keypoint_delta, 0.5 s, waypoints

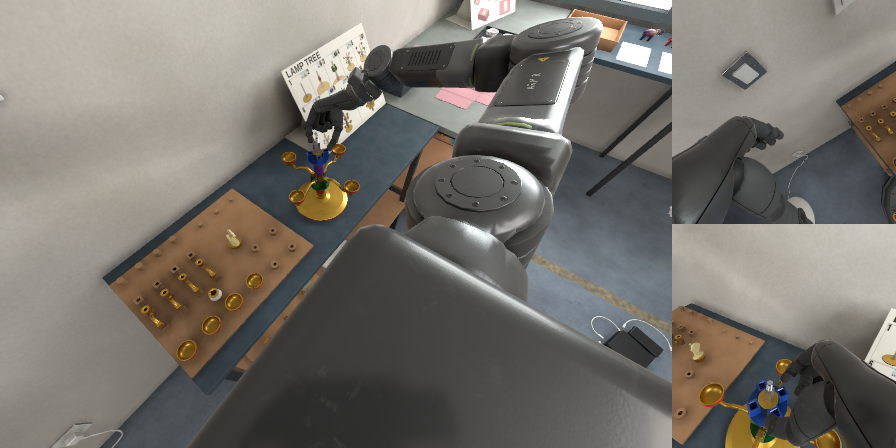R -40 477 562, -25 88 -41, -86 -1 51, 27, tips 14 18 124, 15 75 126, 6 43 74, -10 40 66, -22 39 60. L -510 160 -8, 21 97 -15, 79 -26 -56, 96, tips 15 12 123, 21 -106 124, 4 -106 125, -13 -107 122, -28 -104 102. Base. Head -55 57. Camera 701, 0 84 54, 100 0 0

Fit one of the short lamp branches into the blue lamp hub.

R497453511498502508518503492t501509500i500491500m500500499l501500499 L500500500 B500500500
